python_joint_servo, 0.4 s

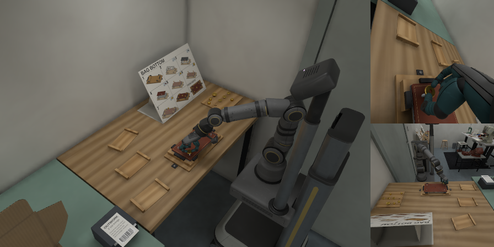R joints -6 -10 30 116 15 36 -14, 360 274 59, 0 0 -100, 73 69 0, 8, tips 14 24 90, 15 53 92, 6 37 54. Torso joints 342. Base. Camera -179 1008 1006, 46 -60 -65, -79 -62 1
arm.servo_j([-0.109, -0.179, 0.527, 2.026, 0.254, 0.636, -0.253])
arm.gripper.move(0.008)
arm.move_thumb(0.014, 0.024, 0.090)
arm.move_index(0.015, 0.053, 0.092)
arm.move_middle(0.006, 0.037, 0.054)
torso.move(0.342)
base.move(0.000, 0.000, 0.000)

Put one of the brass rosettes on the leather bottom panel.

arm.servo_j([-0.112, -0.176, 0.520, 2.058, 0.266, 0.603, -0.272])
arm.gripper.move(0.000)
arm.move_thumb(0.015, 0.028, 0.089)
arm.move_index(0.015, 0.050, 0.091)
